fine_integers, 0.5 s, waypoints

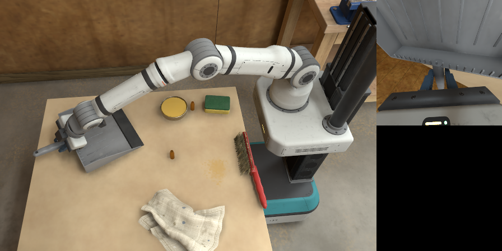R 899 173 54, 62 -8 -78, -38 84 -39, 28. Camera 521 802 1014, -5 -57 -82, -100 9 0
89907,17293,5400,-6662,24120,-3443,2771

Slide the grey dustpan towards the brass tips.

88637,14459,5441,-2222,25248,-4984,0
